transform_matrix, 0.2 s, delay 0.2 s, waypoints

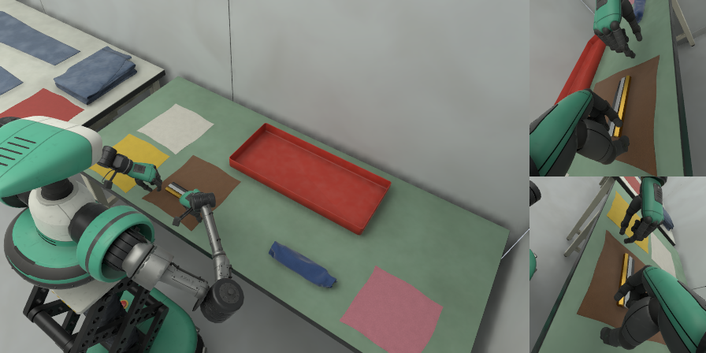R 373 -119 67, 15 -1 -99, 20 98 2, 32, tips 15 9 124, 15 69 126, 6 43 74, -10 40 66, -21 39 60. L 374 83 61, 18 -7 -98, -52 84 -15, 7, tips 16 -31 123, 16 -63 124, 6 -44 73, -10 -40 65, -21 -39 59. Base. Camera -198 -805 1274, 55 36 -76, 58 -82 3
right matrix: -0.968 0.198 0.153 0.373 0.200 0.980 -0.006 -0.119 -0.151 0.025 -0.988 0.067; gripper: 0.032; thumb: 0.015 0.009 0.124; index: 0.015 0.069 0.126; middle: 0.006 0.043 0.074; ring: -0.010 0.040 0.066; little: -0.021 0.039 0.060
left matrix: -0.833 -0.523 0.180 0.374 -0.541 0.839 -0.067 0.083 -0.116 -0.153 -0.981 0.061; gripper: 0.007; thumb: 0.016 -0.031 0.123; index: 0.016 -0.063 0.124; middle: 0.006 -0.044 0.073; ring: -0.010 -0.040 0.065; little: -0.021 -0.039 0.059
base: 0.000 0.000 0.000

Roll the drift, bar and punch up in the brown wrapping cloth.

right matrix: -0.968 0.136 0.209 0.364 0.139 0.990 0.002 -0.110 -0.207 0.031 -0.978 0.059; gripper: 0.004; thumb: 0.016 0.034 0.121; index: 0.017 0.050 0.120; middle: 0.006 0.043 0.072; ring: -0.010 0.040 0.064; little: -0.021 0.039 0.058
left matrix: -0.923 -0.326 0.205 0.363 -0.342 0.938 -0.047 0.090 -0.177 -0.113 -0.978 0.057; gripper: 0.015; thumb: 0.016 -0.025 0.125; index: 0.015 -0.069 0.126; middle: 0.006 -0.044 0.075; ring: -0.010 -0.040 0.066; little: -0.021 -0.039 0.060
base: 0.000 0.001 0.000
